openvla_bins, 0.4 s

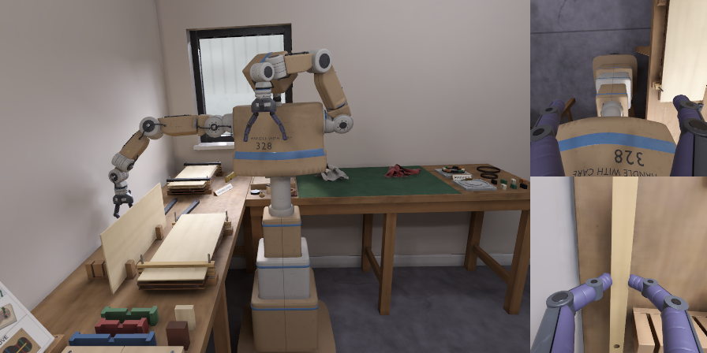R -662 218 1603, 4 96 29, 100 -3 -3, 15, tips 0 -15 145, 0 17 146. L 0 -148 1261, 5 96 29, -100 3 6, 126, tips 0 75 146, 0 -74 147. Base. Camera 688, -5 -96 -29

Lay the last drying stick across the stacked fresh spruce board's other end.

128 117 124 128 128 128 1 128 128 128 128 128 128 128 128 128 128 128 128 255 128 128 128 128 128 128 128 128 128
